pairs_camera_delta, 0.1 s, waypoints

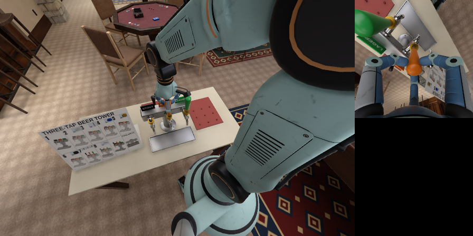R -44 -60 562, 0 53 85, -81 49 -31, 26, tips 0 -21 132, 19 10 132, -18 11 132. Base. Camera 788, 0 -53 -85

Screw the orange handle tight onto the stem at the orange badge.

position x=+0 y=-1 z=-2 rotation rx=+0.0 ry=+14.8 rz=+23.8 grip=-14 thumb thumb_x=+0 thumb_y=+4 thumb_z=-2 index index_x=-7 index_y=-3 index_z=-4 middle middle_x=+6 middle_y=-5 middle_z=-4
